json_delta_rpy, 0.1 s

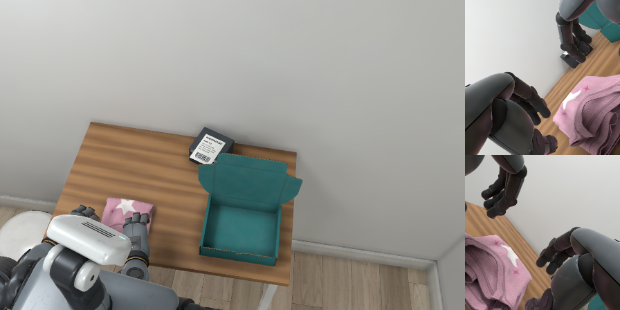R 379 78 87, 55 6 -83, 76 39 53, 46, tips 17 16 123, 26 78 125, 6 78 124, -15 78 121. L 361 221 85, 52 3 -85, -83 26 -50, 25, tips 17 -26 124, 25 -67 125, 6 -68 125, -14 -68 121. Base. Camera -161 -246 1323, 59 8 -81, 24 -97 8

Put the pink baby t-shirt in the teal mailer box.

{"right": {"position": {"x": 3.7, "y": 1.3, "z": 3.6}, "rotation": {"roll": -0.2, "pitch": 1.4, "yaw": -0.2}}, "left": {"position": {"x": 2.9, "y": 3.4, "z": 3.8}, "rotation": {"roll": -0.2, "pitch": 1.6, "yaw": -1.2}}}
